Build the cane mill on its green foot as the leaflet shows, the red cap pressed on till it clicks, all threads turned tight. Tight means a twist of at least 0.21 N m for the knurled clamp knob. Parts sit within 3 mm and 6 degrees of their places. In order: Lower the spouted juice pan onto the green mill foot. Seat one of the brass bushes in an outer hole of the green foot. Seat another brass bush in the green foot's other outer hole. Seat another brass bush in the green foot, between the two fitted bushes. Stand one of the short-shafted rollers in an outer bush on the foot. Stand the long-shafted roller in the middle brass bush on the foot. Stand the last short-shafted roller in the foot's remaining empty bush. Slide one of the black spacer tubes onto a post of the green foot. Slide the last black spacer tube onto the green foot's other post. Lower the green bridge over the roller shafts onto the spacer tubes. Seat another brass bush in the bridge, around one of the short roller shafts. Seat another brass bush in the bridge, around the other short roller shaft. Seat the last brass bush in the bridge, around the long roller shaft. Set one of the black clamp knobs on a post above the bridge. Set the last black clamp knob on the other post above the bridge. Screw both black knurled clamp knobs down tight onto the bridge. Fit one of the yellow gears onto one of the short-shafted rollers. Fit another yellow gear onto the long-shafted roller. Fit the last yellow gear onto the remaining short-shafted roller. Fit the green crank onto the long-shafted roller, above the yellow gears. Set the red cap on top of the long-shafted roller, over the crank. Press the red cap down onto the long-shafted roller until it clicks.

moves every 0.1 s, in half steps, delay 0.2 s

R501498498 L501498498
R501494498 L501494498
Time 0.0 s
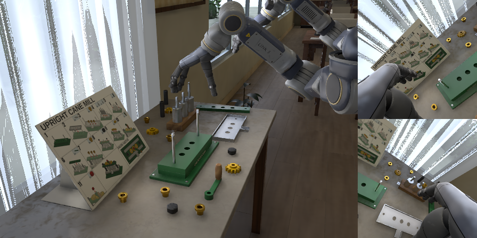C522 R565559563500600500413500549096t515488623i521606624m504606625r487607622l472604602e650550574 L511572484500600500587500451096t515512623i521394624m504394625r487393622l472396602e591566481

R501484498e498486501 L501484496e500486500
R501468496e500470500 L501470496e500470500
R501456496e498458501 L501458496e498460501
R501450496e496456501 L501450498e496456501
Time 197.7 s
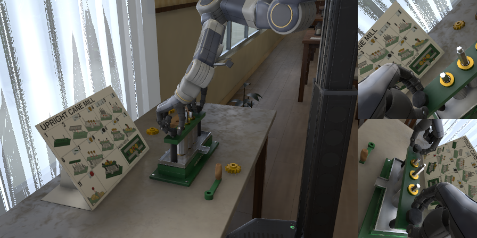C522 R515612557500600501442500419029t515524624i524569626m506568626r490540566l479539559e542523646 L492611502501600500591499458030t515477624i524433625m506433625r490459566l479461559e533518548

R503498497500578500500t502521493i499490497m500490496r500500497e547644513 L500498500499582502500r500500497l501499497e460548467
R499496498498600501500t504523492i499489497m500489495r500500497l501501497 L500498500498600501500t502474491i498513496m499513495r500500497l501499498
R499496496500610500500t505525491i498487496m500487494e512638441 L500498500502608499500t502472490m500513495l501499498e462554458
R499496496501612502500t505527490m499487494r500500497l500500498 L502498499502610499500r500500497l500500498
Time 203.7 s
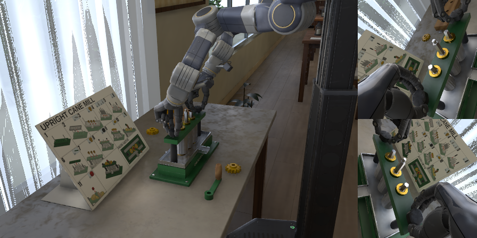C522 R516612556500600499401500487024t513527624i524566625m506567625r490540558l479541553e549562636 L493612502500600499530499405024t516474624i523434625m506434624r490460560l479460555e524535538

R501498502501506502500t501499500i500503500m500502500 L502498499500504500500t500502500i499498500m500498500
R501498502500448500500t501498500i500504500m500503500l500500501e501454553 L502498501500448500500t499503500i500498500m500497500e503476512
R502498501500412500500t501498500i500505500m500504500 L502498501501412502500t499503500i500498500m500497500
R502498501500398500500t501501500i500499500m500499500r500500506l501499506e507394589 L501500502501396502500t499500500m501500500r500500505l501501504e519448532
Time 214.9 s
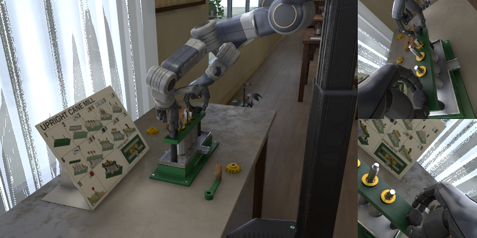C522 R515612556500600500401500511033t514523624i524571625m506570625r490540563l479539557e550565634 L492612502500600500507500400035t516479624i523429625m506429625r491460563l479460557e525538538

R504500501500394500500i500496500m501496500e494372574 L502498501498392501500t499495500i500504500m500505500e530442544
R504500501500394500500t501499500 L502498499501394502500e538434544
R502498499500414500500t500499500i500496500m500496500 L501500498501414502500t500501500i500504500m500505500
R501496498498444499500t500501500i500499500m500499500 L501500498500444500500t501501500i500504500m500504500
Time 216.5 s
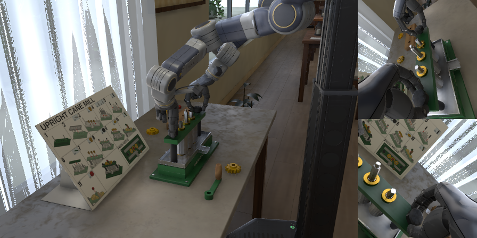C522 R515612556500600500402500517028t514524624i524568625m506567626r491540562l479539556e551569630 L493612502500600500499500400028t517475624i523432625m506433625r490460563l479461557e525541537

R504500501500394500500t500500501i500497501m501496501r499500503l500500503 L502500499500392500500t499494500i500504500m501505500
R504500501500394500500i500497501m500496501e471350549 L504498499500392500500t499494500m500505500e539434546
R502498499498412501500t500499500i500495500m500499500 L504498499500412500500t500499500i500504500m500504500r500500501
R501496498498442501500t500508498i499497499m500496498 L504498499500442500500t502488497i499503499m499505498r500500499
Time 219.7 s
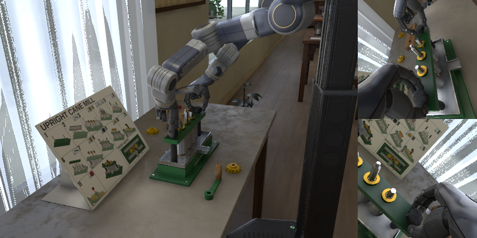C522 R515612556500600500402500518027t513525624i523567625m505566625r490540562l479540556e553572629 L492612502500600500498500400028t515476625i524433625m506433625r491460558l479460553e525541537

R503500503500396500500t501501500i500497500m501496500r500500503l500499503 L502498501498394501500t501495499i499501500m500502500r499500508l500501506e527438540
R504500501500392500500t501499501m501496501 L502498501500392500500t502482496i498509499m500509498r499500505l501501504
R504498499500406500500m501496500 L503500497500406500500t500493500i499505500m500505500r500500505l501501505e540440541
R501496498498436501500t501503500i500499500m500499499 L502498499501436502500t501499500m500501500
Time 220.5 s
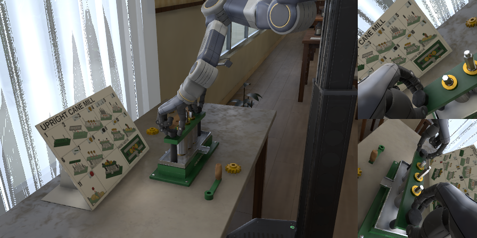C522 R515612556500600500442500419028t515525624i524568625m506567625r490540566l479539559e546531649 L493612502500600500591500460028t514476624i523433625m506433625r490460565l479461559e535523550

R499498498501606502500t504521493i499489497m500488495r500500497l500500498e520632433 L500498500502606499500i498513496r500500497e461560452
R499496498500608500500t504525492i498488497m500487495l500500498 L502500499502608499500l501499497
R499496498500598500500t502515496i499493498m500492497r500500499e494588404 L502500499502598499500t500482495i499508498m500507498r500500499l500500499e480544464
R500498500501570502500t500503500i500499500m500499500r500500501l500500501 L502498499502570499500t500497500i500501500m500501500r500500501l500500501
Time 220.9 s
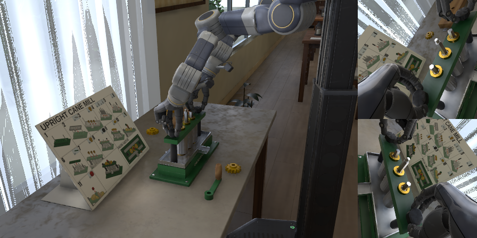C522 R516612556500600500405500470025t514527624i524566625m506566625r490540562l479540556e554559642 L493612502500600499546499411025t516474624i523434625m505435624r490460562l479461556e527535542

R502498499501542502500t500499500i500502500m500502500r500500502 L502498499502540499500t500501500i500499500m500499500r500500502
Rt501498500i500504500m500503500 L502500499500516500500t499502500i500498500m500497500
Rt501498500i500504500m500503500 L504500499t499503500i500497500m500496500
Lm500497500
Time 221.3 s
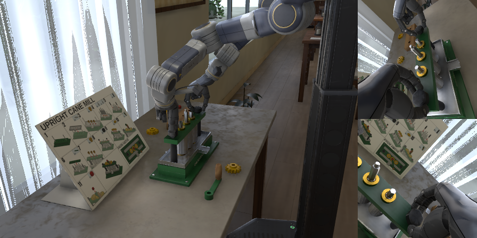C522 R516612556500600499403500525028t513525624i524567625m506568625r491540562l479540556e554573627 L492612502501600500492500400028t517476625i523432625m505433625r490460562l479461556e525543536

Ri500501500 Lt500502500
R500500500502488499500i500501500m500502500r500500501l500500501 L500500500501486502500t499501500i500499500m500498500r500500502l500500502
R500498500502456501500t501499500m500502500r500500502l500500502 L500500500501450502500i500499500m501498500e504476515
R502498499501426502500t501499500i500501500e502438580 L502498501500418500500r500500502
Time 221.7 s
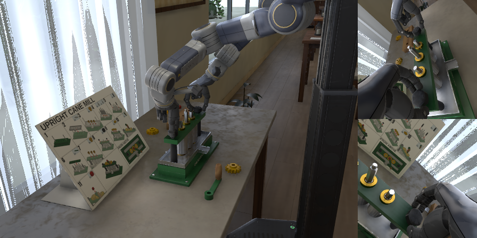C522 R516612556500600500403500525032t514523624i524570625m506570625r491540562l479540556e553573626 L493612502501600500492500400033t516478625i523429625m505430625r490460562l479461556e525543536

R504498501500410500500r500500502 L502496501500400500500i500499500r500500502l500500502
R505500503500404500500i500496500m501496500r499500502l500499502e499396585 L502498501498392501500t500494500i500504500m500504500e530442544
R504500501498400499500 L502498499498390501500
R502498499498410499500m500496500 L502498499500402500500i500504500m500504500e542436543
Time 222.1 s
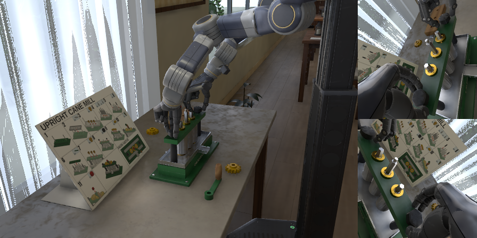C522 R515612556500600501405500469035t515522624i524571625m506572625r491540565l478540558e553556644 L492612502500600500554500416035t515478625i523428625m506428625r490460565l479461559e529532544

R500496500498436501500m500495500 L502500499500430500500t500500499i500505500m500504500
R501498498498476501500t500506499m500498499r500500499 L502500499498474501500t502490498i500503499m500503499l500500499
R503498497498528501500t501516497i499493499m500494498r500500497l501501498e520546497 L500498500499534502500t503479494i499508498m500508497r500500498l500500497e484520488
R503498497500570500500t502526493i498488497m499490496l501501497 L500498500501580502500t504468489i498512496m500512495r500500497
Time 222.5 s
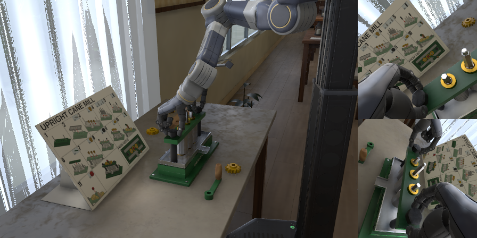C522 R515612557500600501435500424031t515522624i524569625m506567625r490540566l478539560e548537650 L493612502501600500592499461028t514476625i524432625m506432625r490460566l479461560e535523550

R501498498500592500500t503526492i498486496m499487495r500500497e530628457 L500498500500602500500i498513496l501500497e455564454
R499498498500598500500t505527490i498485495m499485494r500500497l501500497 L500498500500610500500m500512495r500500497l501499498
R498498499500600500500i498485495m500485494r500500497 L500498500502612499500i498513496r500500497l501499498e469558454
R500498500500592500500t503517495i498491498m500491497r500500499l500500499 L500498500502602499500t501482495i499508498m500508498r500500499l500500499
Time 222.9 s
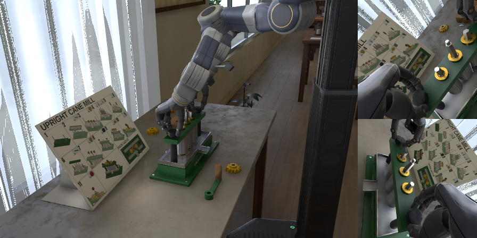C522 R516612556500600500406500465024t514527624i524567625m506566625r490540563l479540557e554561642 L493612502500600499557499418025t516473624i523434625m506434625r491460563l479461556e528535542

R502498499501566502500t500504499i499500500m500499500r500500501l500500501 L501498502502572499500t500497500i500501500m500501500r500500501l500501501e487530474
R502498499501526502500t500499500i500503500m500502500r500500502 L502498501502528499500t499501500i500499500m500499500r500500502
R502498499501472502500t500498500i500504500m500504500e495474528 L502498501500470500500t499502500i500498500m500497500
R500498500501430502500t501498500i500504500m500504500l500500501 L501500502500422500500t499503500i500496500m500496500
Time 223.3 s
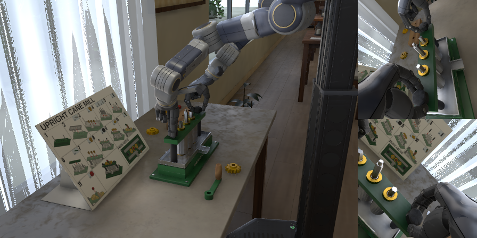C522 R516612556500600500402500520026t513525624i524567625m506566625r490540562l479540556e555573628 L492612502500600500498500400026t517475625i524433625m506434625r491460562l479461556e525542537

R502498501500410500500m500503500e500414589 L501498502500400500500e517450535
R502498501500404500500t501501500i500496500m501496500r500501503l500500503 L502498501500392500500t500498499i500502500m500502500r499500503l500500503e528440542
R502500501500402500500t501500500i500496500 L502498499500390500500t500487498i499506499m500505499r499500502e539436548
R502500499500412500500i500496500 L504500499498402501500t502476494i499511498m500510497r500499499l500499500e544438542
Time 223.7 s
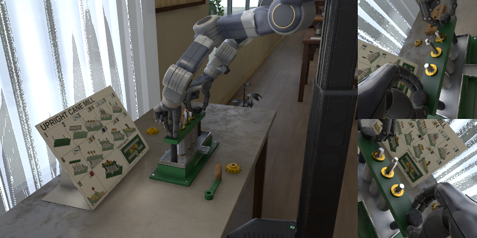C522 R515612556500600500403500477033t514522624i524571625m506570625r490540563l478540557e554562640 L492612502500600500545500411033t515478625i524429625m506430625r491460563l479461556e527536541

R502496499498436501500t501502500i499500500m500499500r500500501 L504500499498430501500t503468489i498514496m499513495r500500497l501500497
R503496497498474501500t501514498i499494499m499494498r500500499l501500499 L502498499501474502500r500500497l501500497
R503500497499528498500t502525493i498488496m499490495r500500497l501500497 L500498500501534502500t505471490i498514496m499513495r500500497l501500498e481522484
R503500497499570498500t503526492i498486496m499488495 L498498501498578501500r500500497l500500498
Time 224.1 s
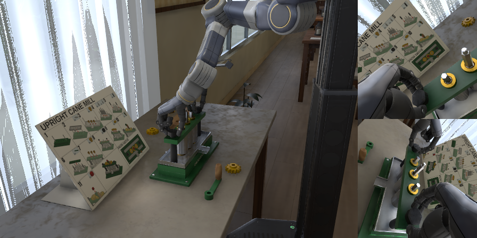C522 R515612557499600500436500423029t515524624i524569625m507567625r490540566l478540559e548537650 L493612502501600500593499463025t513473624i523434625m506433625r490460563l479460557e536523550

R501498498498590501500m500488495r500500497e532628457 L498498501500602500500l500500498e459564455
R501498498499598502500t505526491i498486496m500487495r500500497l501500498 L500498500502610499500i499513496r500499497l500500498e458562449
R499498496500602500500l501500498 L500500500502612499500
R501498498500592500500t503516495i499492498m500493497r500500499l500500499e494582404 L502500501502602499500t501482495i499508498m500506498r500500499e480548464
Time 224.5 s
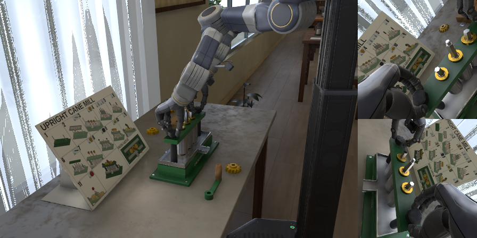C522 R516612557500600500410500456024t513527624i523567625m506566625r490540563l479540557e554555646 L493612502500600499565499424024t515473624i523434625m505434624r490460560l479460554e530532545

R502498499501566502500t501504499i500499500m500499500r500500501l500500501 L502498501502574499500t500497500i499501500m500501500r500501501l500500501
R501498498502526501500t501499500i500502500m500502500 L502498501502530499500t500501500i499499500m500499500
R501498498502472499500t501498500i500504500m500503500 L502498501500470500500t499502500i500498500m500497500
R500498500500430500500t502498500i500505500m500504500r500500501e503442574 L502500501501422502500t499503500i500496500m500496500e508464523
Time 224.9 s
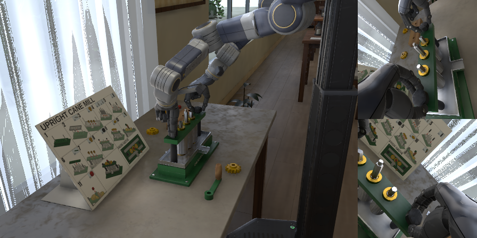C522 R515612556500600500402500520026t512525624i523567625m506566625r490540561l479540556e554573628 L492612502500600500498500400026t516475625i523433625m505434625r490460559l479460554e525542537

R502498501499412502500i500503500 L502500501501400502500t500505499i500495500m500495500r500500501l500500501
R502500501501404502500t502501500i500496500m500496500r500500504l500499503e497398585 L502498499500392500500t500497500i500499500m501503501r500499507l500501506e528442542
R502500501500400500500t501500500i500496500m500496500 L502498499500390500500t501497500i501500500m501504501e540434550
R502498499499412498500i500496500m500496500 L502498499498402501500t500499500i501500500e547438546
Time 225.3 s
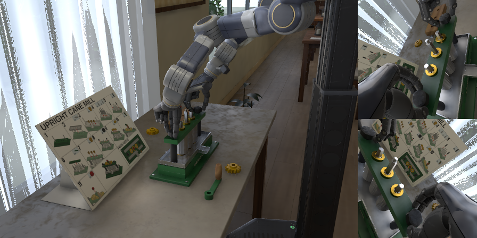C522 R515612556500600500403500477033t514522624i523571625m506570625r490540563l479540556e555563640 L492612502500600500545500411034t514478625i523429625m505430625r490460560l478460554e528536542

R501496498498438501500t501503500i500499500m500499500 L504500499498430501500t501495499i500501500m500501499l501500501
R503498497498476501500t501514497i499494498m500494498r500500498l500501499 L503498497500474500500t502484496i499507499m500506497r500500498l501499498
R503500497499528498500t502525493i499489497m499489496r500500497l501500497 L501498498500534500500t503474492i498512497m500511495r500500497e479520483
R503498497499570498500t503527491i498486496m499487494 L499498498500580500500i499511497l501500497
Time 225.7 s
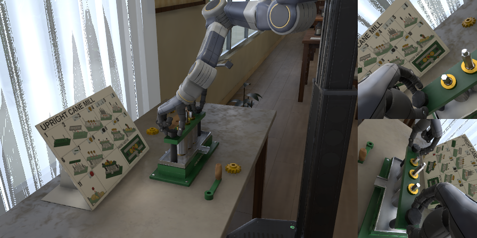C522 R515612557499600500436500423029t515524624i524569625m506567625r490540566l479539559e549538650 L493612502500600500593500463030t515476624i524430625m506432626r490459566l479461560e536524551

R501498496500590500500r500500497l501501497e532626455 L499498498500602500500t501474491i499509497m499513494r500500497l501500497e455564454
R501498496501598502500t506527491i498485496m500486494r500500497l501501497 L500498500501610502500t500473490i499509497m499513494r499500497
R499496496501602502500e501604409 L500498500502612501500t500473491l500500498e469558454
R501496498500592500500t504517496i499491498m500492498r500500499l500500499 L500498500502602499500t500484495i499505498m500508497r500500499
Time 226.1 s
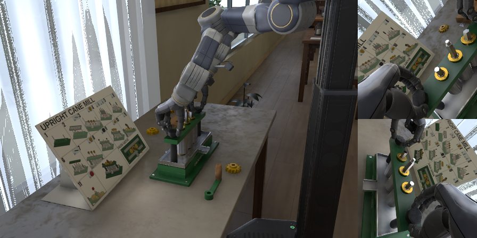C522 R516613557500600500407500464024t513527624i523567625m505565624r490540562l479539556e556562641 L493612502500600499557499418024t517473624i524434624m506434625r491460563l480461556e528536542

R501498498500566500500t501503499i500499500m500499500r500500501l500499501 L500498500502574499500t500497499i500501500m501501500r501500501l500500501e487530474
R501498498501528502500t500499500i500502500m500502500r500500502 L500498500502530499500t500501500i500499500m501498500
R501498498501474502500t501498500i500503500m500503500e497478528 L501498502500470500500t499503500i500498500m500497500
R499498498501432502500t501498500i500504500m500503500l500500501 L502498501500424500500t499503500i500497500m500497500r500500501
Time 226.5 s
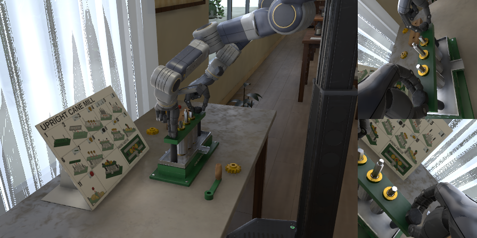C522 R516612556501600500402501519026t511525624i524567625m505566625r491540561l479539555e555574628 L492613502500600500499500400026t518474624i524433624m506433625r491460562l479461556e526543537

R501498502501412502500i500502500e501416591 L502498501501402502500i500498500e517450535
R502498501500404500500t503501500i500496500m501496500r499500504l500500504 L502498499501392502500t498500500i500497501m500504500r499500504l500500503
R504500501500400500500t503501500e481376569 L502498499500390500500t498500500m500504500e540434550
R502500501498412501500t502500500 L504498499500402500500i500498501
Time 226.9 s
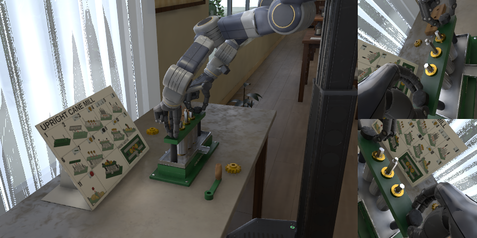C522 R515612556500600501405500468032t512523624i524570625m505569625r491540563l479539556e555558644 L492612502500600500554500416032t517478624i524430624m506430625r491460563l479461556e529533544

R500498500498438499500t501508499i500497499m500497499r500501500 L504498499498430501500t500496500i500501500m500499500e540452533
R501498498499476498500t502519496i499491498m500493497r500500497l500501498 L503500497498474501500t501485497i499507499m500505498r500500498l500500499
R505498497500528500500t503528491i498486496m499488495l501500497 L501500498500534500500t502475493i499512497m500510496r500500497l500500497e479522483
R505498497500570500500t502527490i498485495m499488494r500500497 L499500498500580500500t502483496i499508498m500508497l501500497
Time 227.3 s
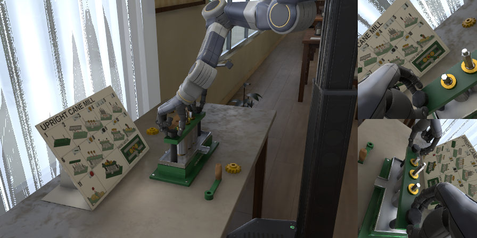C522 R515612557500600500436500423027t515525624i524568626m506566625r490540566l479539559e549538650 L492612502500600500593500463031t515477624i524429625m506432625r490460566l479461559e536524551

R501498496500592500500t504527491i498483495m500485494r500500497l501501498 L500498500500602500500m500508497r500500497e457566453
R499498496500600500500r500500497l501500498 L500498500500610500500t500482495i499505499m500509497r500500497l501499498
R499496496500602500500l500500498e501602409 L500500500502614499500t500478493i499506498m500510496l500500498e469558452
R501498498501592502500t504518495i498491498m499491497r500500499l500500499 L502498499502602499500t499486497i500504499m500506498r500500499l500500499
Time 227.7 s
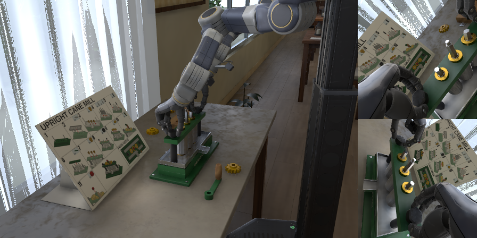C522 R516613557500600500410500456024t513527624i524567625m505566625r490540563l479539556e555557645 L493612502500600499565499424026t517474624i523434624m506434624r490460563l479461556e530533545

R501498498501566502500t501504499i499500499m499499499r500500501l500500501 L502498499502574499500t499498500i500501500m500501500r500500501l500501501
R502498499500538500500t501500500i500503500m499502500 L502498499502544499500t500502500i500499500m500498500r500500502
R502498499500518500500t502498500i500504500m500503500 L502498499502520499500t499503500i500497500m500497500
Rt502497500i500504500m500503500
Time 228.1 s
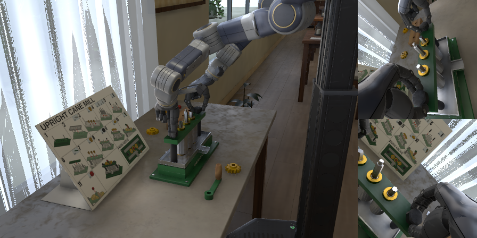C522 R516613556500600500402500521026t511526624i525567625m506566625r490540561l479540555e556576627 L492612502500600499497499400027t517475624i524433625m506433625r490460562l479461555e526544537

Rt502497500i500504500m500503500 Lt499501500m500498500
Li499500500
R502500499501488502500m500502500r500500501l500500501 L502500499500486500500i500499500m500498500r500500501l500500501e497488503
R502498499501460502500t501499500i499500500m500502500r500500502l500500502e496468547 L502500499500450500500t499501500i500498500m500498500r500500502l500500502
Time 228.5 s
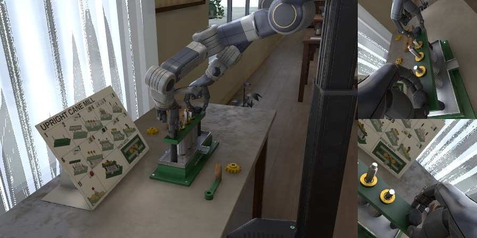C522 R515612556500600500403500525033t513522624i525571625m506570625r490540562l479539556e556576625 L492612502500600500492500400032t516477624i524431624m506430625r490460563l479461556e526545536

R502498499500434500500t502499500i499500500 L502498501498418501500i501498501
R502498501500418500500r500500502l500500502e501424584 L502498501498402501500t499501500i500498501r500500502l500500502e520452538
R502498501500412500500t501505500i500495500m500495500r500500502l500500502 L502498501501394502500t499495500i500503500m500504500r500500502l500500502
R502500501500410500500t500504500e490394571 L502498501501392502500t499495500i500505500e537434548
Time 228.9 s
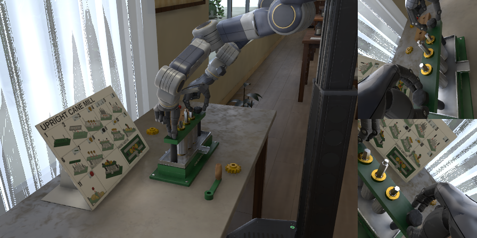C522 R515612556500600500401500490036t514521624i524572625m506572625r490540564l478539558e556565639 L492613502500600499535499406034t516478624i524429625m506429625r490460565l479461558e528537542

R502500499498420501500t500504500 L502498499500404500500t500499500
R500498500498442501500t500499500 L502498499500432500500t501501500i500504500m500504500e535452532
R500498500498478501500t501509498i499496499m500496498l501500499 L501500498498476501500t501496499i500501500m500501500
R501498498500526500500t502519495i498490498m500491497r500500497l501500497 L499500498498534501500t501484496i499505498m500506498r500499498l501500498
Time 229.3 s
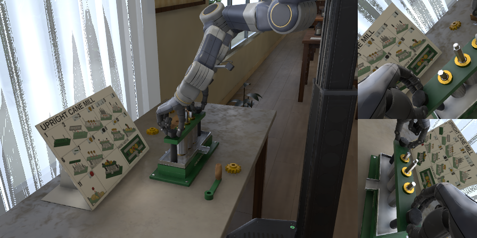C522 R516613556500600500421500438029t515524624i524568625m506568625r490540566l478539559e553549649 L493612502500600500586500450029t514476624i524433625m506432625r490460566l478461560e534527549

R503498497500564500500t503529491i498485496m500487495e525590471 L501500498500578500500t502474493i498509497m500510496r500500497e462552464
R501498496500582500500t503526491r500500497 L501498498500600500500t502471490i498512496m500512495l501499497
R501498496500590500500t504527491i498484495m500486495r500500497l501500498 L499498498500608500500m500512495r500500497l501500497e462564450
R499498496500592500500t505528490l501501498e498590412 L500498500502612499500i499512496r500500497e467554453
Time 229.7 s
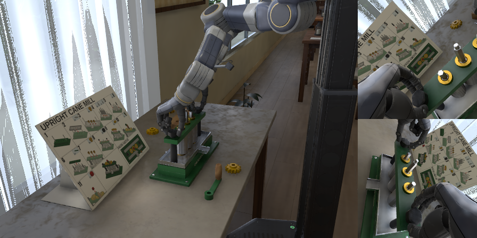C522 R516613557500600500411500455024t514527624i524567625m506566625r490540563l479539557e556560644 L493613502500600499572499430025t516474624i523434625m506433625r490460564l479461558e531534545

R499498498500582500500t504517495i498491497m500492497r500500499l500500499 L500498500502600499500t500483495i499507498m500507497r500500499l500500499
R501498498500558500500t501504499i500499500m500499499r500500501l500500501 L500498500502572499500t500497500i500501500m500501500r500500501l500500501
R501498498501524502500t501499500i500502500m500502500r500500502 L502498499502530499500t499501500i499499500m500499500r500500502
R501498498501476502500t501498500i500504500m500503500 L502498501502470501500t499503500i499498500m500497500e500484506
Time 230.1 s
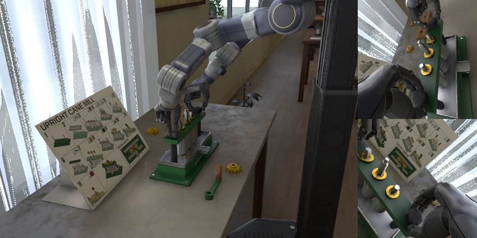C522 R515613557500600500401500515025t512526624i524566625m507565625r490540561l479540555e557575628 L493613502500600499505499400025t517473624i524434625m506433624r491460562l479461556e526544537

R502498499501438502500t501497500i500504500m500504500 L501498502501424502500t499503500i499497500m500497500l500500501
R502498501500418500500i500504500e497424585 L501498502500402500500i500498500e517450535
R502500501500412500500t502501500i500496500m500496500r500501503l500499503 L502500501500394500500t499499500m500504501r499500503l500500503e526440543
R502500501500410500500t502501500m500496500 L502500499500392500500i501499501m500504501e537434548
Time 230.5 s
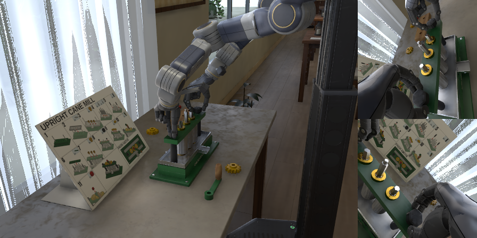C522 R515612556500600500400500498031t513523624i524569625m507569625r490540563l479540556e557571634 L492612502500600500526500403031t516477624i523431625m506431625r491460563l479461557e527541540

R502498499500418500500 L504498499500404500500t499499500m500504500
R502498499498442501500t501503500i499499500m500499500l500500501 L504498499500432500500t500495499i500501500m500501499e535454532
R503498497498478501500t502515497i499494498m500495498r500500499l500501499 L503498497498476501500t501484496i499507498m500506497r500499498l500500498
R503498497500526500500t503525493i498488497m499490496r500500497l501500497 L501498498498534501500t502474492i499512496m499511495r500500497
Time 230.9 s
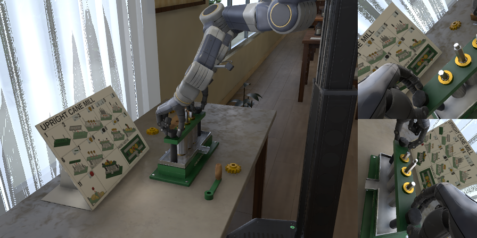C522 R515613557500600500425500434029t515523624i524568626m506567625r490541566l479539559e553546650 L493612502500600500589500455031t515477624i524429626m506433626r490460566l479461560e536525550

R503498495500564500500t503528490i498485495m499487494l501500497e525588469 L499500498500578500500t502480495i499508498m499510497l501500497e462552464
R501498496500582500500t504528490i498484495m499486494r500500497l501501497 L500498500500600500500t501478494i499507498m499511496r500500497l501499497
R499498496500590500500i498484495m500486495r500500497l501500497 L500498500501608502500t501476492i499508498m500512495r500500497e462562450
R499498496500592500500l500500498e500590411 L500498500502610499500t501473490i499510497l501500498
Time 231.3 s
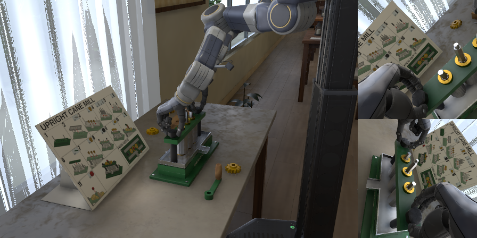C522 R516613557500600500415500448025t513527624i524568625m506566625r491540563l479539557e556554647 L493613502501600499578499437025t516474624i523434624m506434625r490460564l479461558e533531547

R499498496500582500500t504517495i498491497m500492497l500500499 L500498500502600499500t500483495i499506498m500508497r500500499l500500499
R501498498501560502500t502503500i499499500m500499500r500500501l500500501 L502498499502574499500t500497500i500501500m500501500r500500501l500500501
R502498499501536502500t502500500i500503500m499502500r500500502 L502498501502544499500t499502500i500499500m500499500
R502498499500518500500t502499500i500504501m500503500 Lt499503500i500498500m500497500
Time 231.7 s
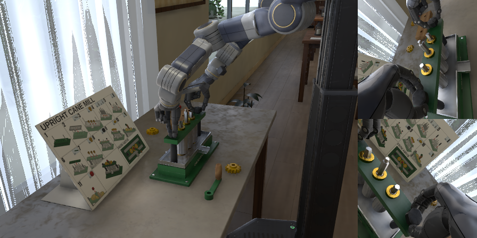C522 R515613556500600500401500514025t511526624i524565625m506565625r491540560l479539554e557575628 L492613502500600499505499400025t518473624i523433624m506434625r490460561l479460555e527545537

Rt502498499i500505500m500504499l500500501 L502498499500506500500t498503500i500497500m500497500r500500501e493496496
Lm500497500
L502500499i499500500
R500498500501484502500t501499500r500500501l500500501e495482520 L502500499500484500500t499501500i500500501m500498500r500500501l500501501
